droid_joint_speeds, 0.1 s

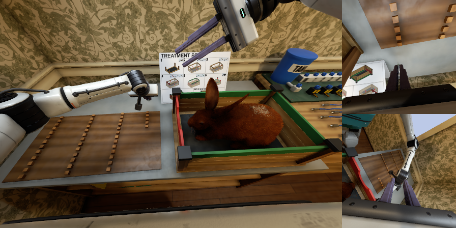R joints 108 48 -89 91 143 -65 70, 481 -57 1196, 0 82 -57, 49 50 71, 30. L joints 78 23 -89 81 47 -68 67, 655 99 890, 57 0 -82, 0 100 0, 6. Torso joints 375. Base. Head -3 50. Camera 147 -4 1340, 64 -3 -76, -5 -100 0

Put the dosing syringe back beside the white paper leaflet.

[-0.02, 0.01, 0.00, 0.02, -0.01, 0.01, -0.01, 0.77, -0.18, -0.23, -0.14, -0.43, -0.13, 0.31, 0.02, 1.00, 0.009, 0.000, 0.000, 0.00, 0.00, 0.00]
